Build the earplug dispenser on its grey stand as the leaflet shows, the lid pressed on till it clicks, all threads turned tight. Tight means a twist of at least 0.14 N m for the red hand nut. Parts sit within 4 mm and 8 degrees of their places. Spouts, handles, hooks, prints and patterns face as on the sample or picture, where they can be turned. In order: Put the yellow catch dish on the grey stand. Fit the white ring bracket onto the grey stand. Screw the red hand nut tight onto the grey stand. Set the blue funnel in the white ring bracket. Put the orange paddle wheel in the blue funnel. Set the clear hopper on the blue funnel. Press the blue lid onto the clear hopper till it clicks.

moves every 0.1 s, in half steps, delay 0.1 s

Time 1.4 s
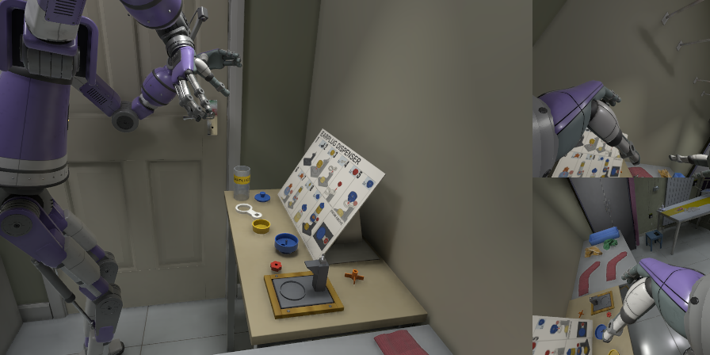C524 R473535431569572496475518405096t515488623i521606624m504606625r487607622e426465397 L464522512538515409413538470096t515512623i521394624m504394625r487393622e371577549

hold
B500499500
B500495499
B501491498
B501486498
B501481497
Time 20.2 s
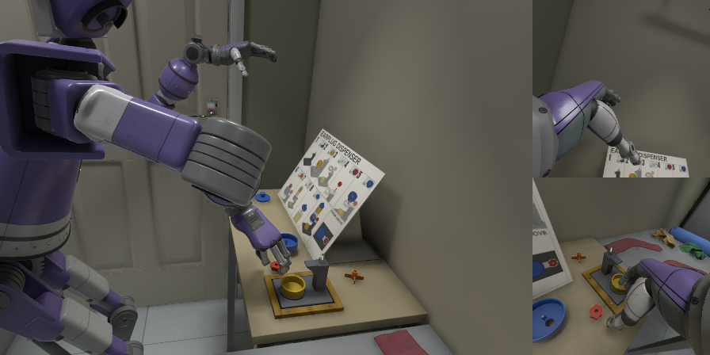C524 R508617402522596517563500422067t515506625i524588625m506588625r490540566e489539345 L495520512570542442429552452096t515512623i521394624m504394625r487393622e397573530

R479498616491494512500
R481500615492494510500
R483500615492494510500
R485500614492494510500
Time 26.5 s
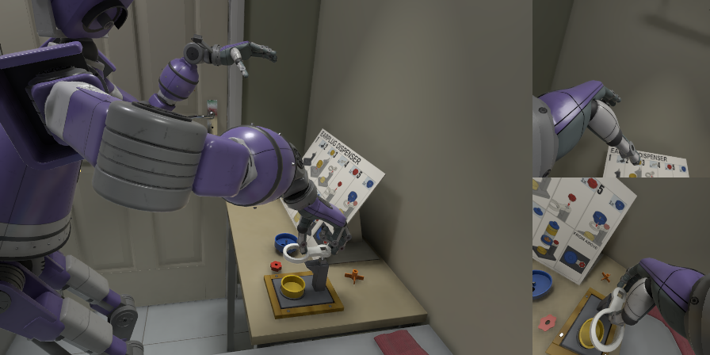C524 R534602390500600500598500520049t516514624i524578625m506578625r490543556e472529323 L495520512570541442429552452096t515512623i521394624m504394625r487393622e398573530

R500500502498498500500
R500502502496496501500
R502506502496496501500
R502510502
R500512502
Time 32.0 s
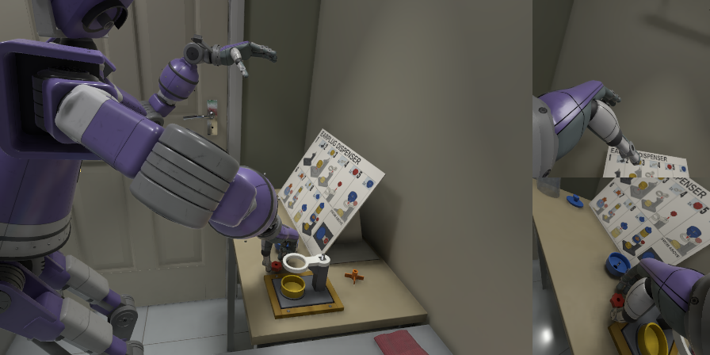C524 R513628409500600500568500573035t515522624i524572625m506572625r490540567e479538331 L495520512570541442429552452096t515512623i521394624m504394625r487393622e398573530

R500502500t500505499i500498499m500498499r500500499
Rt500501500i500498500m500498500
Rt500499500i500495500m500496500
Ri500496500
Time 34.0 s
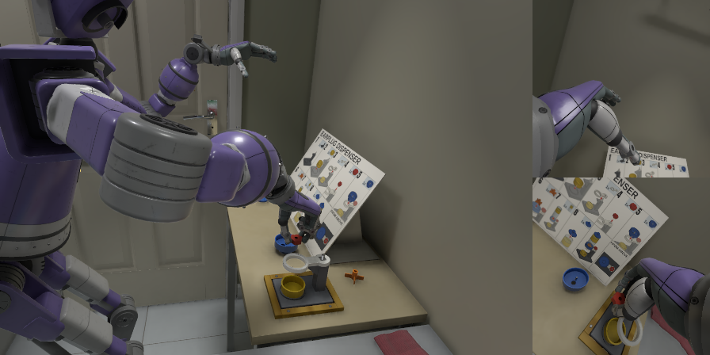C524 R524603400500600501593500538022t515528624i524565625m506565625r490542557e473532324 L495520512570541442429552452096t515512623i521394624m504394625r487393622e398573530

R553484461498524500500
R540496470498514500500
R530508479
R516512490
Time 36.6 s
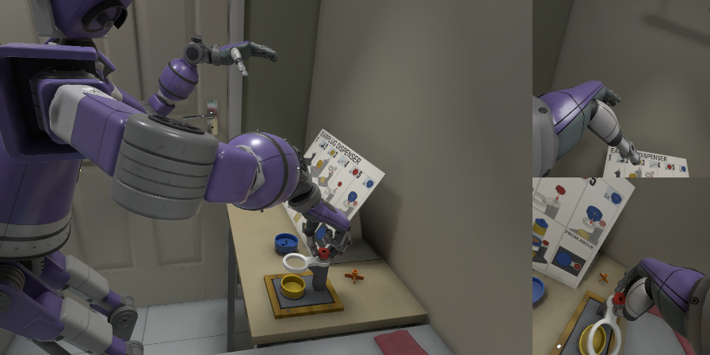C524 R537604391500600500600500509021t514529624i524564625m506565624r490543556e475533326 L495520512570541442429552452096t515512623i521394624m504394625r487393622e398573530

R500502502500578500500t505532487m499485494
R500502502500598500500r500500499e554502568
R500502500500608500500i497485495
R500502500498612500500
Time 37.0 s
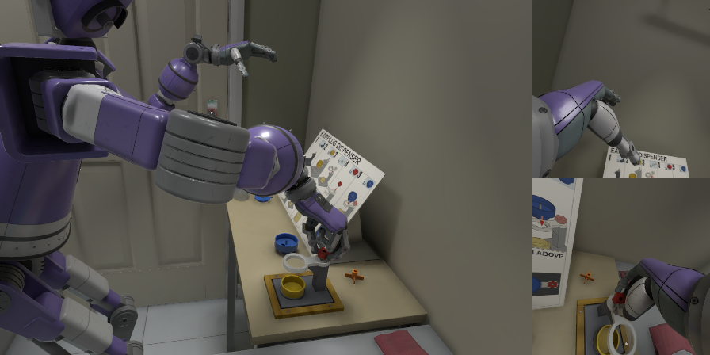C524 R537604391500600501588500452020t514529624i524564625m505564624r490543556e483533335 L495520512570541442429552452096t515512623i521394624m504394625r487393622e397573530

R500502500498612500500
R500502500498610502500e537512582
R500502500500612502500
R498502500500610502500e525494574
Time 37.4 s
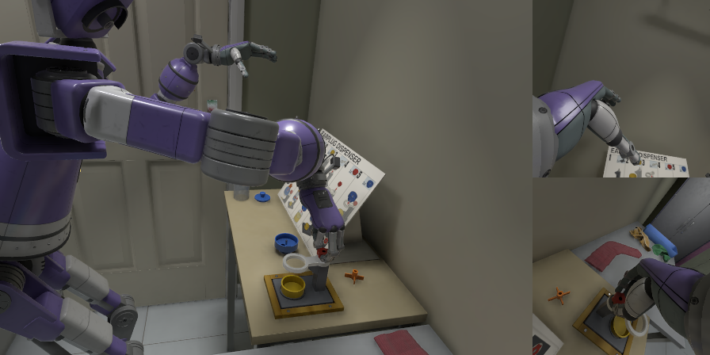C524 R537604391500600501526501403020t515529624i523564625m505564624r490543556e492535352 L495520512570542442429552452096t515512623i521394624m504394625r487393622e398573530

R498504500498612502500e521474575
R498502500498610500500e518478568
R500500500500612500500
R500502500502610500500t501532487
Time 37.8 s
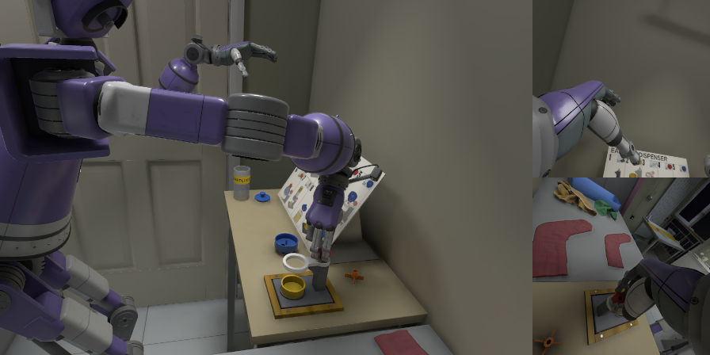C524 R537604391500600500448500415020t517529624i523565625m505563624r490543556e497533367 L495520512570542442429552452096t515512623i521394624m504394625r487393622e397573530

R498502500500608500500
R498502500500608500500
R498502500500608500500
R498502500502608500500
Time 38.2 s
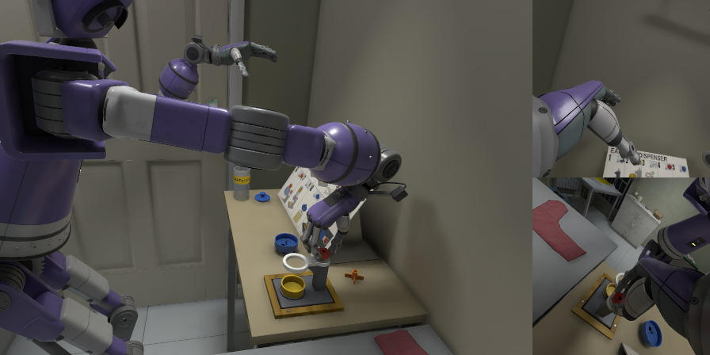C524 R537604391500600500401500488020t516529624i523564625m505563624r490543556e497539371 L495520512570542442429552452096t515512623i521394624m504394625r487393622e398573530

R498502500502612500500
R498502500502612500500e479496410
R498502502502610500500
R498502502502610500500
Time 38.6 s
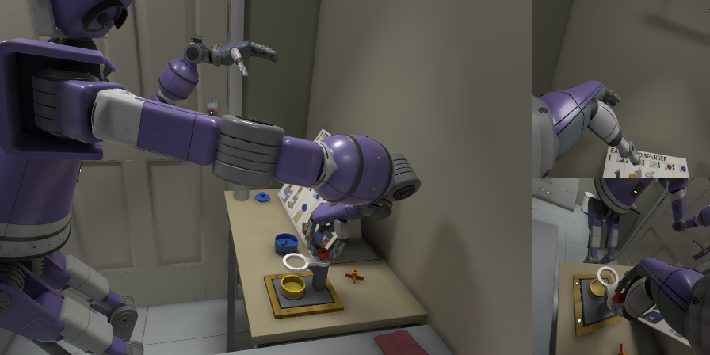C524 R537604391500600499416500555020t515529624i523564625m505563624r490543556e495539360 L495520512570541442429552452096t515512623i521394624m504394625r487393622e398573530

R498502502502612500500t501532487
R498502502502612500500
R498502502502608498500
R500502502502606498500
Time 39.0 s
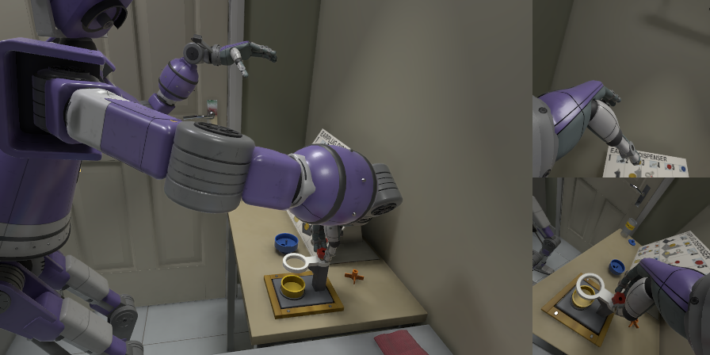C524 R537605391499600499482501598020t515529624i523564625m505563624r490543556e485537338 L495520512570541442429552452096t515512623i521394624m504394625r487393622e397573530

R500500502502588498500
R500500502502564498500t501525491i499489496m501490496
R500500502502534498500t500509498i500496499m500496499
R500500502502508500500t500499500i500501500m499500500
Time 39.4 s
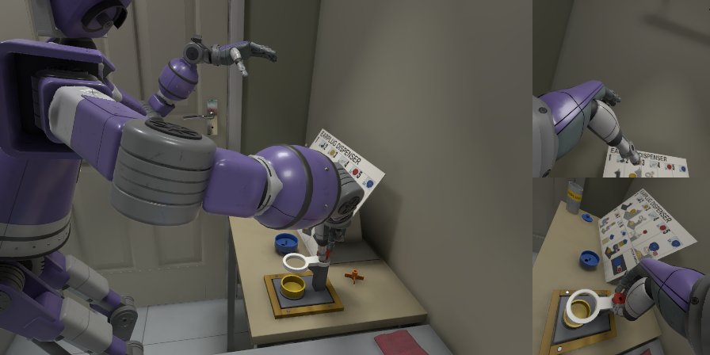C524 R536604391500600500540500592021t514528624i524564625m506564625r490543556e474534325 L495520512570541442429552452096t515512623i521394624m504394625r487393622e397573530

R500502502500492500500t501499500i499502500m499501500
R502504500500484498500t501499500i499502500m500502500
R502502500500464498500t500499500i500503500m500503500
R500502500500440500500t500495500i500506500m500506500r500499502
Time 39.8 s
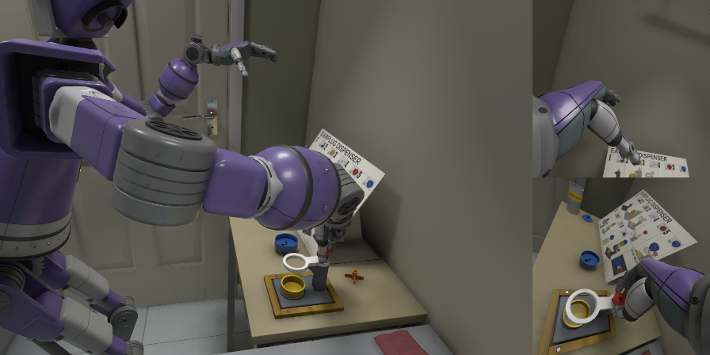C524 R537605391500600500532500595026t514526624i523566625m505566625r490543556e475534325 L495520512570541442429552452096t515512623i521394624m504394625r487393622e397573530

R500502500500416500500i500507500m501505500r500499505
R502500502500396500500t501496500i500504500m501504500r500499505
R500500502500384500500t501499500r500499505
R500500502498382500500m501501500r500499505
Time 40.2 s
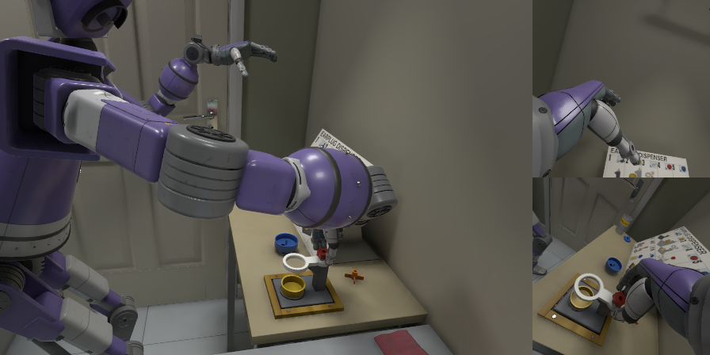C524 R537605391501600501469500595036t515521624i523572625m506571625r490542560e483538335 L495520512570542442429552452096t515512623i521394624m504394625r487393622e398573530

R500500500498384500500r500499504e556506619
R500498500498384500500r500499503
R500498500498384498500
R500500500498384498500
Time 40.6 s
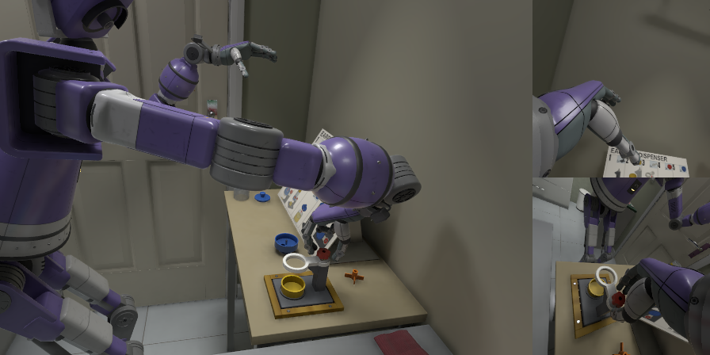C524 R537605391500600502408499540036t515521624i524572625m506572625r490540565e494540358 L495520512570542442429552452096t515512623i521394624m504394625r487393622e398573530

R502500498496384499500
R502500500496382499500
R502498500498382498500
R502498498498384498500
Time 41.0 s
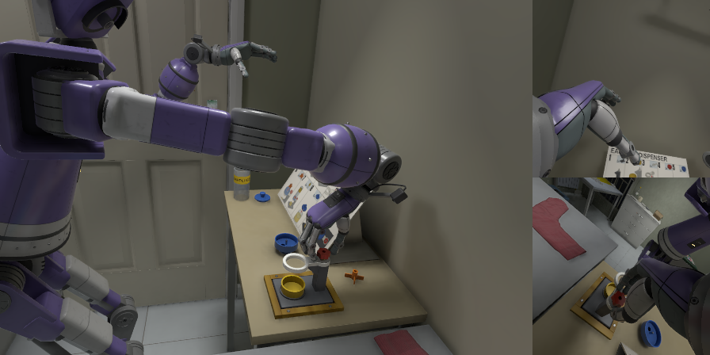C524 R537605391500600501409500459036t515521624i524572625m506572625r490540566e497539372 L495520512570541442429552452096t515512623i521394624m504394625r487393622e398573530

R502500498498384498500e498466474
R500500500500388498500
R500500500500384500500
R500500500500384500500
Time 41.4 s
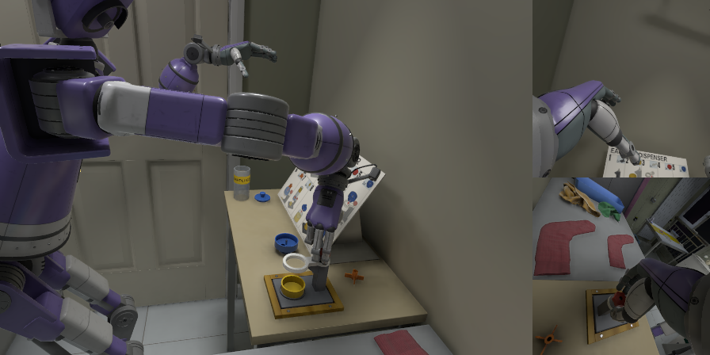C524 R537605391500600500481500402036t515521624i524572625m506572625r490540566e496531364 L495520512570541442429552452096t515512623i521394624m504394625r487393622e398573530

R500500500500386500500
R498500500500386500500
R498500500500388500500e468480423
R500500500500386500500
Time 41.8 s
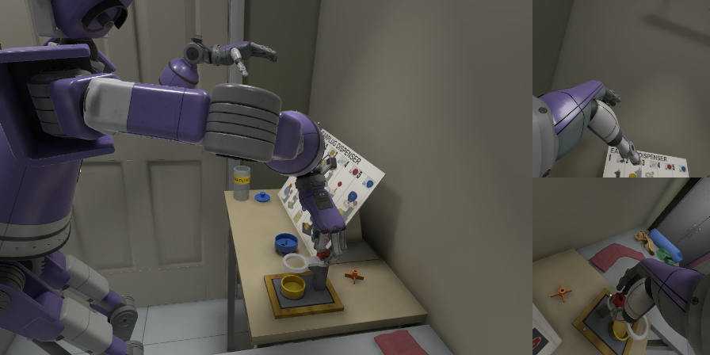C524 R537605391500600500559500420036t515521624i524572625m506572625r490540566e491527349 L495520512570541442429552452096t515512623i521394624m504394625r487393622e397573530

R500500500500386500500
R498502500500386500500
R498500498500384500500
R500500498502388500500
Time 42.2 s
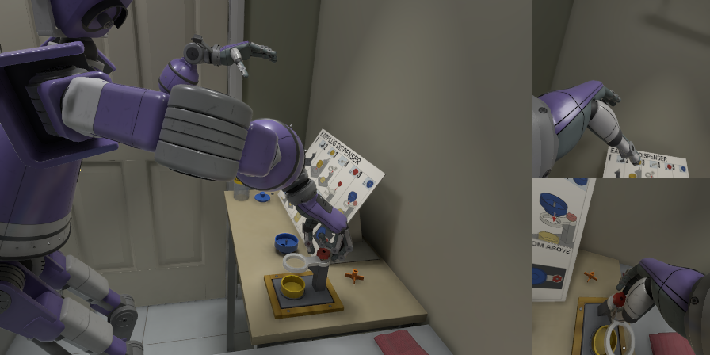C524 R536605391500600499598500480036t515521624i524572625m506572625r490540566e483527336 L495520512570541442429552452096t515512623i521394624m504394625r487393622e397573530

R502500498502408500500e451518448
R504500499502434500500
R504500499502464500500
hold
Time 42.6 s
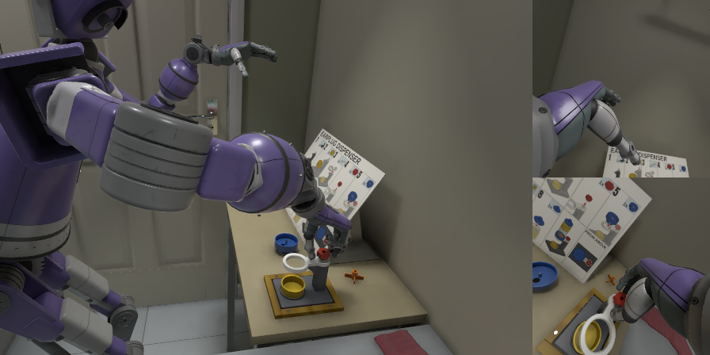C524 R537605391500600500592500539036t515521624i524572625m506572625r490540566e474530324 L495520512570541442429552452096t515512623i521394624m504394625r487393622e398573530

hold
hold
R500500498500502500500t500505500i500496500m500495500
R500500498500504500500t500511500i500490500m500490500
R500500500500508500500t500504499i500499500m500499500
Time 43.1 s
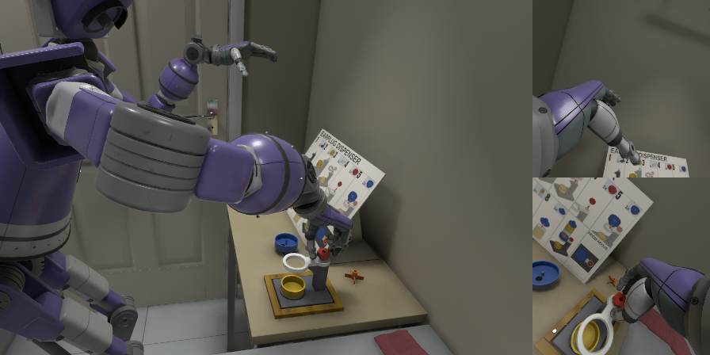C524 R537605391500600500592499540034t515522624i524571625m506571625r490540566e473530324 L495520512570541442429552452096t515512623i521394624m504394625r487393622e398573530

R500500502500516500500t501514497i499494499m500495498r500500498
R500500502500536500500t502525491i499490497m499489495r500500497
R502500500500558500500t504532487i498486495m499486494
R502500502500586500500t504530488r500500497
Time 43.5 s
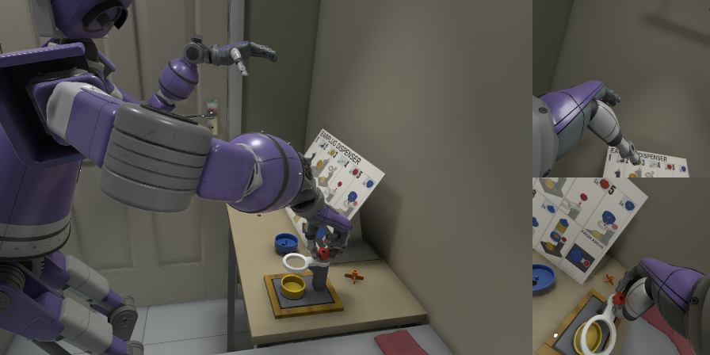C524 R536605391500600500596500527022t515529624i523565625m506566624r490540564e474530325 L495520512570541442429552452096t515512623i521394624m504394625r487393622e398573530

R502498502500604500500t504531488i498486496m500485495r500500497
R504498501500614500500m500486495
R504498499498616500500r500501497e562498591
R502498500498620500500t504531487
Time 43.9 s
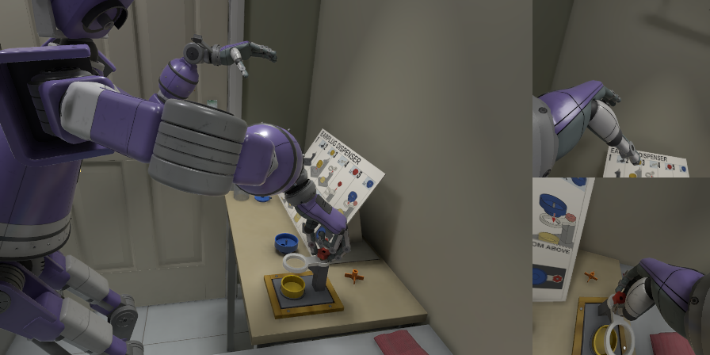C524 R537605391500600501592500460021t514529624i524564625m506565625r490540560e484530336 L495520512570542442429552452096t515512623i521394624m504394625r487393622e398573530

R502498500498616500500
R502500500498618500500r500501498
R502498500498616500500
R500500498500616500500e523508573
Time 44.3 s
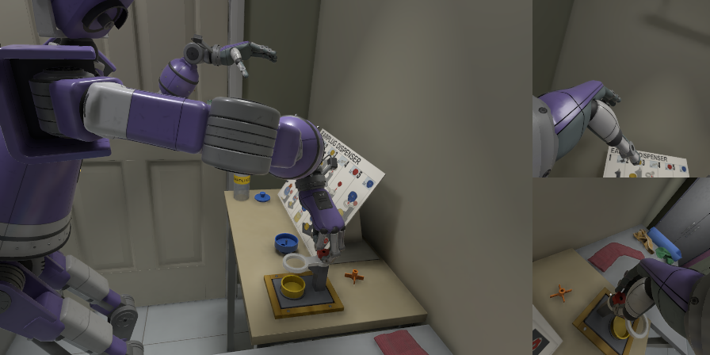C524 R537605391500600501530500405021t514529624i524564625m506565625r490542558e493532354 L495520512570542442429552452096t515512623i521394624m504394625r487393622e398573530

R498500498500616500500t505531487i498487495r500501499e518492568
R500498498500616500500
R500498500500616500500
R500498500500614500500
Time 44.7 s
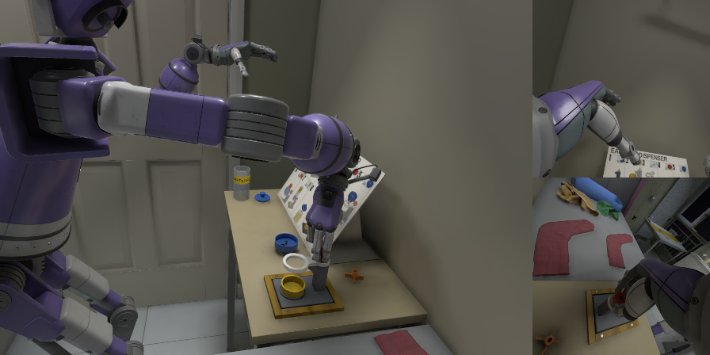C524 R537605391501600500449500414020t514530624i524564625m506565625r490543556e497534368 L495520512570542442429552452096t515512623i521394624m504394625r487393622e397573530

R498498500500614500500
R498498500500612500500
R498498500502614500500
R498498500502616500500e491502441
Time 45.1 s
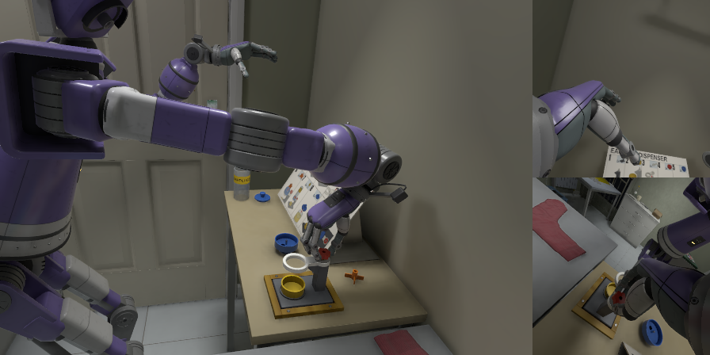C524 R537605391500600500402500480021t515529624i524565625m506565625r490543556e497539372 L496520512570542442429552452096t515512623i521394624m504394625r487393622e397573530

R498498500502616500500
R498498500500614500500
R498498500502616500500
R498498502502614500500
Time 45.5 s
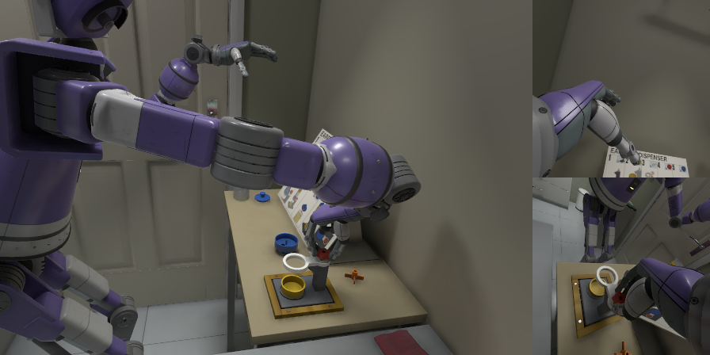C524 R537605391500600499426500567020t515529624i524564625m506565625r490543556e491539350 L495520512570541442429552452096t515512623i521394624m504394625r487393622e397573530

R498498502502616498500
R500498502502612498500
R500498502502610500500
R500498502502592500500
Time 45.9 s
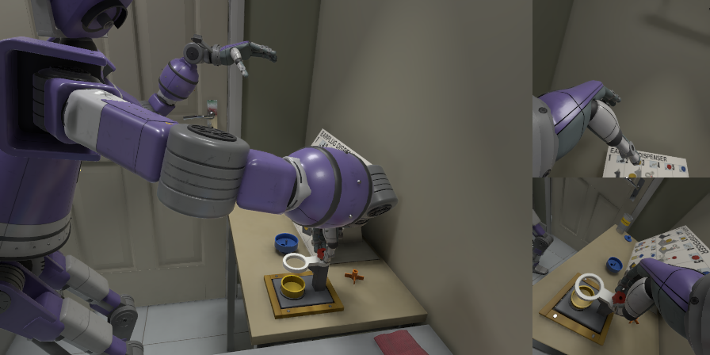C524 R537605391500600499489501599020t515529624i524564625m506565625r490543556e481537333 L495520512570541442429552452096t515512623i521394624m504394625r487393622e397573530

R500498502502568500500t503525491i498489497m499489496
R500498502502536500500t501510498i499496499m500496499
Rt500499500i500501500m500501500
R502498502502496500500i500501500
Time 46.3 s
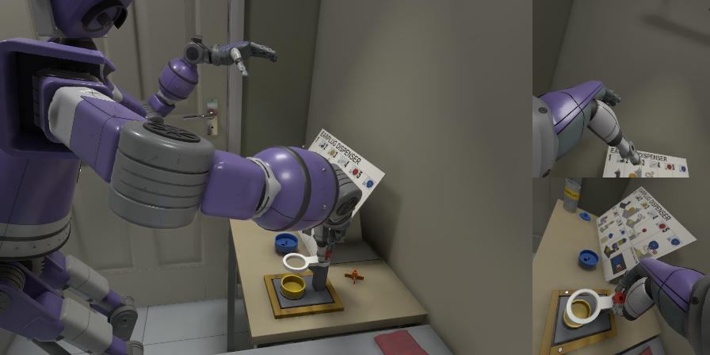C524 R536605391500600500539500592021t515529624i524565625m506565625r490543556e474535325 L495520512570541442429552452096t515512623i521394624m504394625r487393622e397573530

R502500502500486500500t500499500i500502500m500502500
R500502500500466500500t500500499i500503500m500502500
R500502500500444500500t500496499i500505500m500505500r500500501
R500502500498418500500t500494499i500505500r500498505
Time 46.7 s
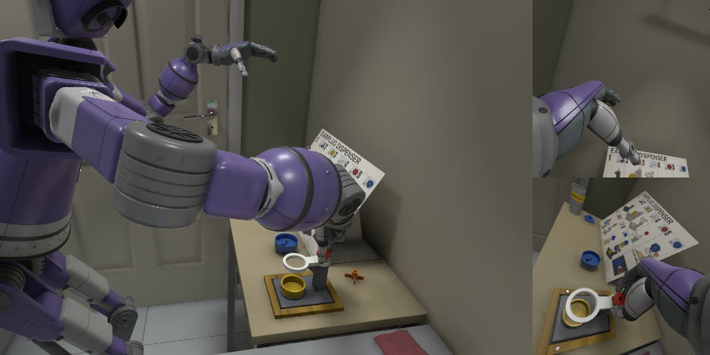C524 R537605391500600500528500596027t515525624i524567625m506567625r490543556e475535326 L495520512570541442429552452096t515512623i521394624m504394625r487393622e397573530

R500500502498396500500t500495500m500504500r500497506
R500500502500386500500t500498501r500498507e567514595
R500500500500386500500
R500500500498384500500r500500503
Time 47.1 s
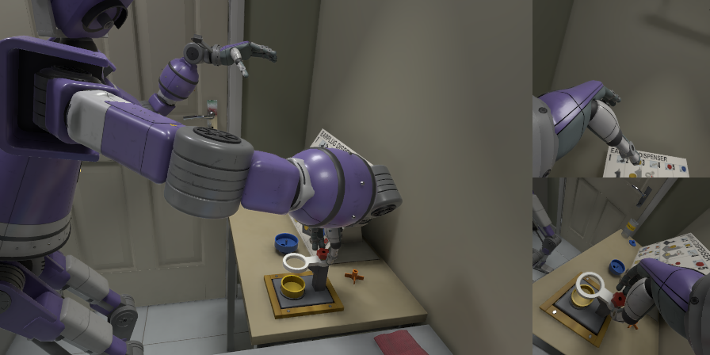C524 R537605391501600501451500587037t515520624i524572625m506572625r490540563e489539346 L495520512570542442429552452096t515512623i521394624m504394625r487393622e397573530

R500502500496386501500t500501500r500500502
R500500500496384501500
R500498500498382498500
R500500498498386498500
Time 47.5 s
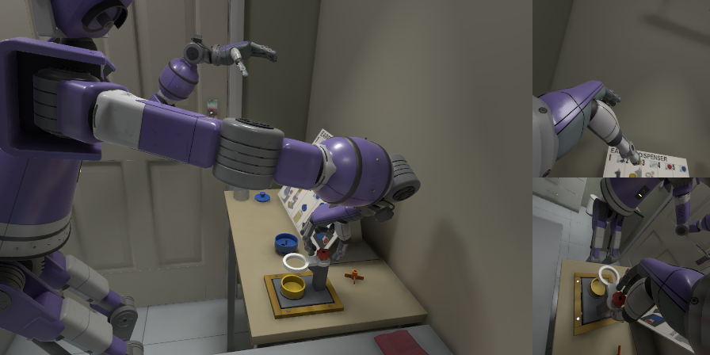C524 R537605391500600501405500532037t515521624i524572625m506572625r490540566e496541364 L495520512570542442429552452096t515512623i521394624m504394625r487393622e397573530

R502500498496384499500
R502500498496382499500
R502498500498382498500e503460493
R500498498498386498500
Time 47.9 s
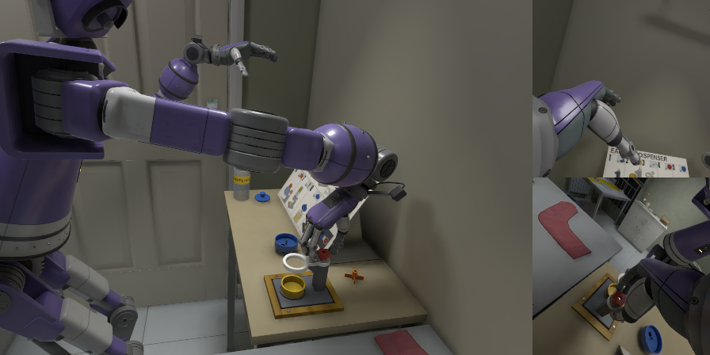C524 R537605391500600501413501451036t515521624i524572625m506572625r490540566e497538371 L495520512570541442429552452096t515512623i521394624m504394625r487393622e397573530

R500500498498388500500
R500502500500388500500e493466459
R500500500500386500500
R498500500500384500500
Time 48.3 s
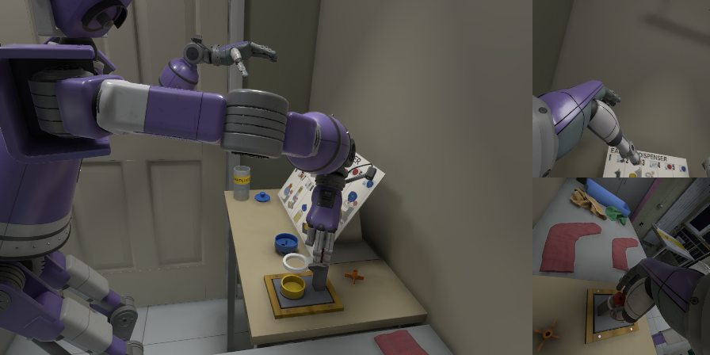C524 R537605391500600500477500403036t515521624i524572625m506572625r490540566e497530365 L495520512570541442429552452096t515512623i521394624m504394625r487393622e397573530

R498500500500386500500
R500500500500386500500
R500500500500388500500
R498500500500386500500
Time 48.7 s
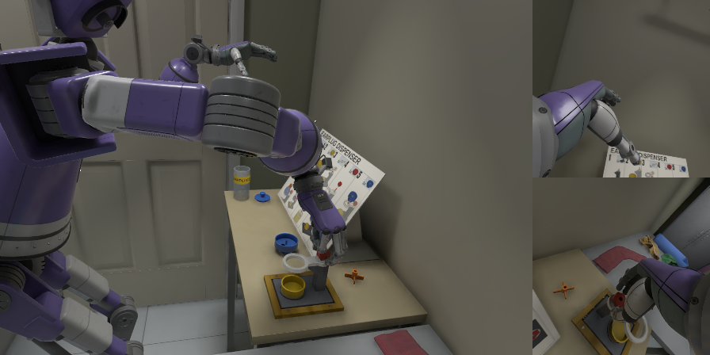C524 R537605391500600500558500418036t515521624i524572625m506572625r490540566e492526350 L495520512570541442429552452096t515512623i521394624m504394625r487393622e397573530

R498500500500384500500e441516405
R500500500500384500500
R502500498502388500500
R502496500502408500500
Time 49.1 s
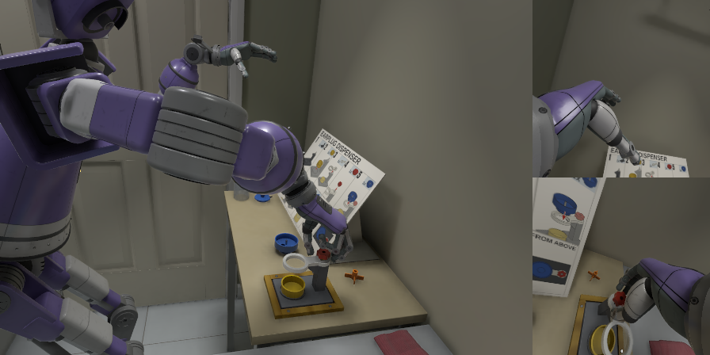C524 R536606391499600499599500489036t515521624i524572625m506573625r490540566e480528332 L495520512570541442429552452096t515512623i521394624m504394625r487393622e398573530

R502500498502432500500
R504500499502462500500
hold
hold
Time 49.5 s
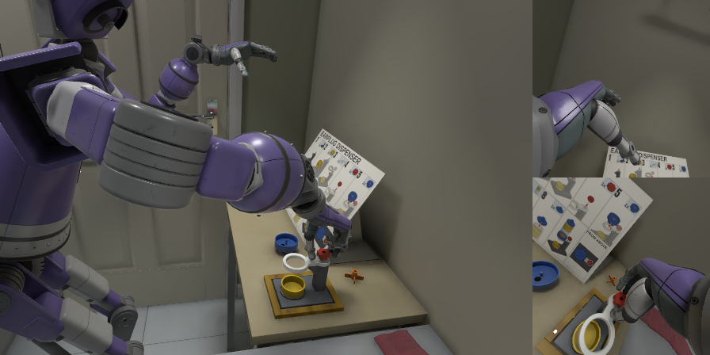C524 R537605391500600500592500540036t515521624i524572625m506573625r490540566e473529324 L495520512570541442429552452096t515512623i521394624m504394625r487393622e398573530

hold
R500500498500502500500t500505500i500497500m500496500
R500500498500504500500t500510500i500491500m500490500
R500500500500508500500t500504499i500499500m500499500
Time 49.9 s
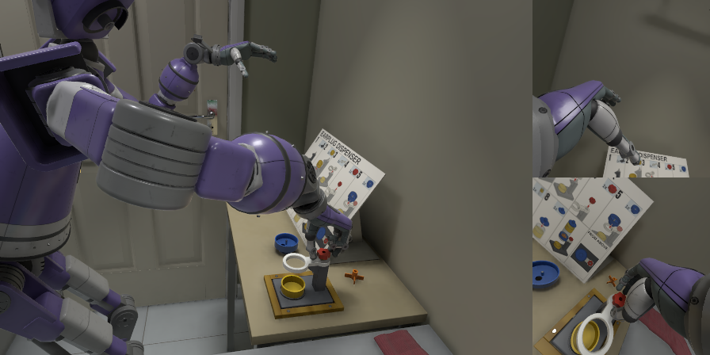C524 R537605391500600500592500540032t515524624i524570625m506570625r490540566e473529324 L495520512570541442429552452096t515512623i521394624m504394625r487393622e398573530

R500500500500516500500t501513497i499495499m500495498r500500498
R500500502500536500500t502524492i498491497m500491496r500500497
R500500502500558500500t504531488i498486496m499487495r500500497
R502500502500584500500r500500497
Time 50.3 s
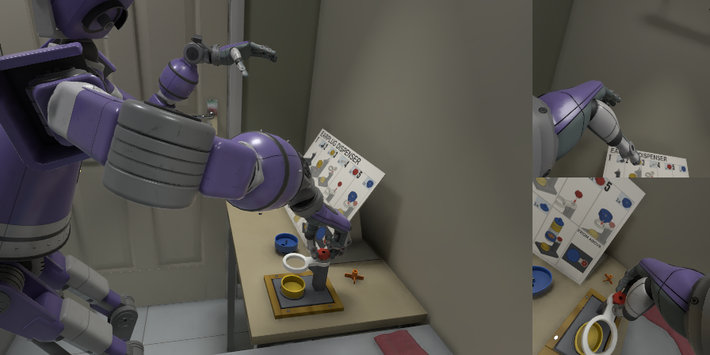C524 R536605391500600500598500522022t515529624i523566624m506566624r490540564e474529325 L495520512570541442429552452096t515512623i521394624m504394625r487393622e398573530

R502500502500606500500t504530488i499485496m500486495r500500497
R502498502500616500500m500487495r500500497
R504498501498616500500r500500497
R502500502498616500500r500501497
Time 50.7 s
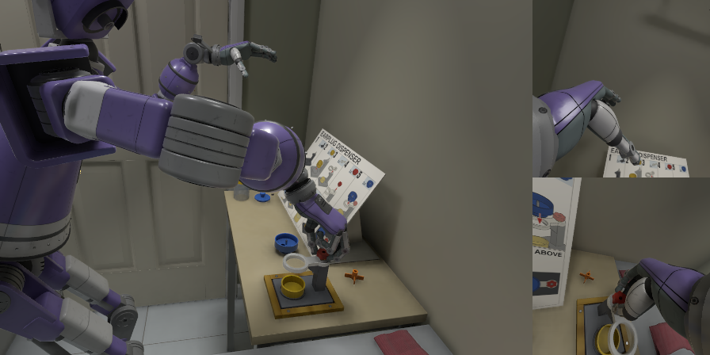C524 R536605391500600501586501450021t515529624i524565625m506565624r490540560e484529336 L495520512570542442429552452096t515512623i521394624m504394625r487393622e398573530

R502500502498616500500
R502500500498618500500
R502500500498618500500t504531487r500501498e528516580
R502500500498618500500e521508573
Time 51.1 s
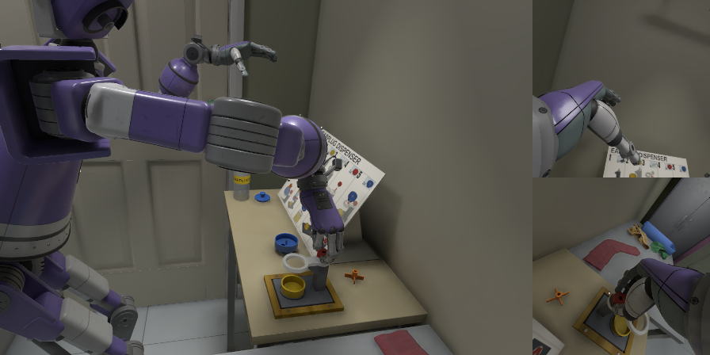C524 R537605391500600500511500401021t515529624i524565625m505564624r490541557e495533358 L495520512570542442429552452096t515512623i521394624m504394625r487393622e398573530

R500500500500618500500e518500570
R500500498500616500500e511500557
R500498498500618500500
R500498498500616500500
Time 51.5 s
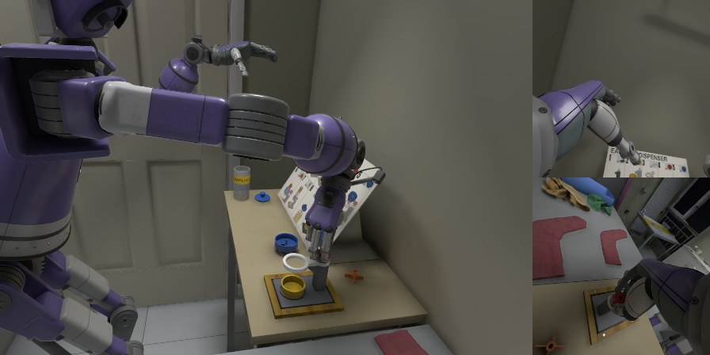C524 R537605391501600500441501419021t515529624i524565625m505565624r490542556e497533368 L495520512570542442430552452096t515512623i521394624m504394625r487393622e397573530

R500498498500616500500
R500500500500614502500
R498500500502616502500
R498500498502616500500
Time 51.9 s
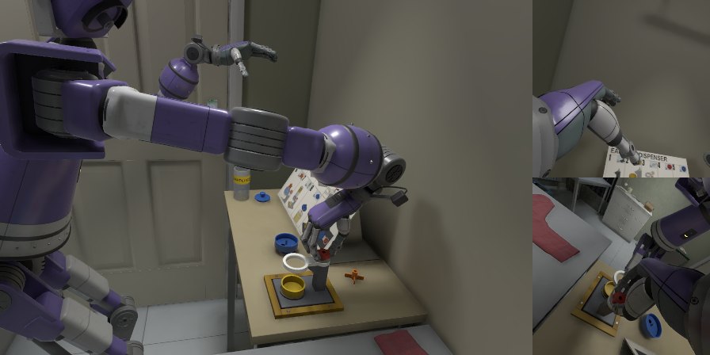C524 R537605391500600500400500500020t515529624i525565625m505564624r490542556e497539370 L495520512570541442429552452096t515512623i521394624m504394625r487393622e397573530

R498498498500618500500
R498498500500614500500
R498498500502614500500
R498498500502616500500
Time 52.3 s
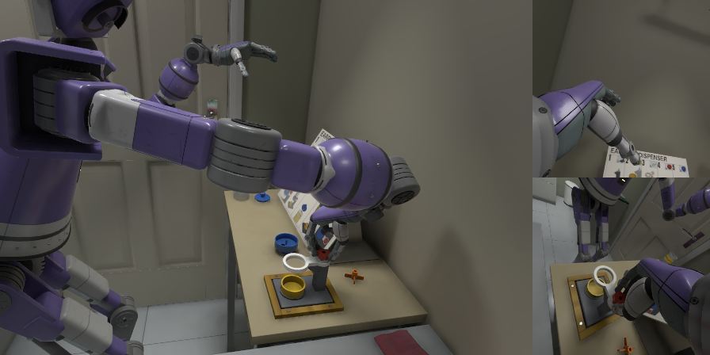C524 R537605391500600499426501568020t515529624i525565625m505564624r490542556e493540356 L495520512570541442429552452096t515512623i521394624m504394625r487393622e397573530

R498498500502614500500
R498498500502612500500
R498498500502608498500
R498498502502592498500i497485495r500501500
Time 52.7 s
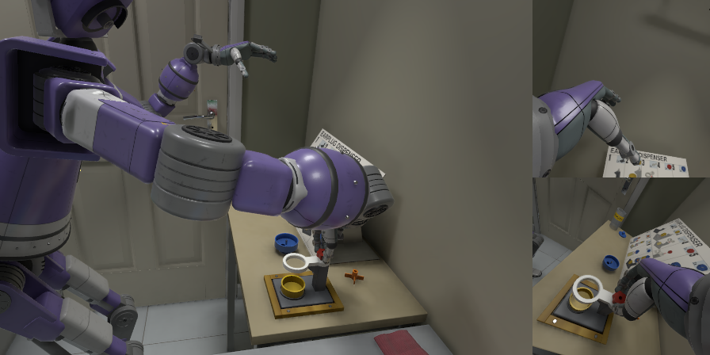C524 R537605391499600499499501600020t515530624i525565625m505565624r490542556e482537334 L495520512570541442429552452096t515512623i521394624m504394625r487393622e397573530

R498498502503570497500t502525491i497488496m500490496
R500498502504538499500t501510498i499495499m500496499
R500498502502512500500t500499500i501500500m500501500r500499500
R500498502500494500500i501501500m500501500
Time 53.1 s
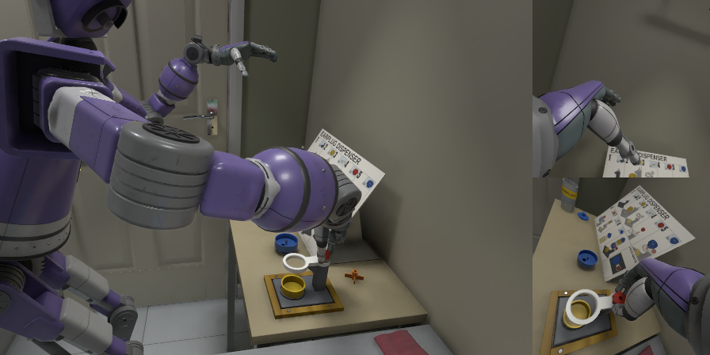C524 R537605391500600500540500592022t515528624i524566625m505565624r490543556e474535325 L495520512570541442429552452096t515512623i521394624m504394625r487393622e397573530

R500498502500484500500t500499500i500502500m500502500
R500500502500466500500i500503500m500503500
R500500500500444500500t500496499i500505500m500505500r500500501e527502529
R500500500500418500500t500494499i500504500r500499505
